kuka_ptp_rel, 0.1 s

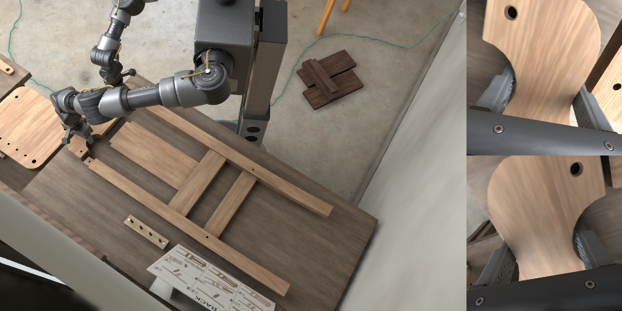R joints 71 -8 -116 62 -61 -6 110, 486 14 22, 0 0 -100, -79 61 0, 63. L joints 76 11 -126 50 -51 11 25, 608 224 25, 0 0 -100, 92 -39 0, 62. Torso joints 871. Base. Camera 47 946 1551, -5 -41 -91, -100 -5 7

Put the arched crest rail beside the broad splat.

R: PTP_REL {A1 -0.20, A2 -0.69, A3 -0.07, A4 -1.07, A5 -0.01, A6 0.27, A7 -0.26}
R: GRIP(40.0)
L: PTP_REL {A1 -0.12, A2 0.13, A3 -0.12, A4 -0.41, A5 0.16, A6 0.25, A7 -0.37}
L: GRIP(39.8)
